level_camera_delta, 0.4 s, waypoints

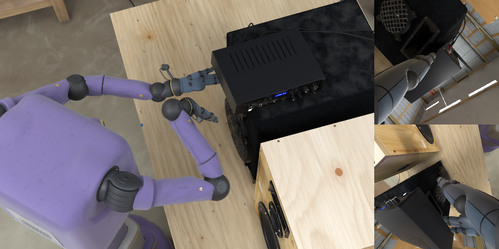R -3 1802 975, 80 8 60, -5 100 -6, 26, tips 52 88 63, 26 130 84, 7 130 84. L -35 1787 1090, 61 -79 6, -79 -61 -10, 26, tips 51 -88 64, 26 -130 85, 7 -130 85. Camera 3275, -5 90 44, 100 6 0

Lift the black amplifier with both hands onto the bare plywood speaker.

R506484513514507478499t500500500i500499501m500499501 L503466498500501495484t497499500i500508508m500508508
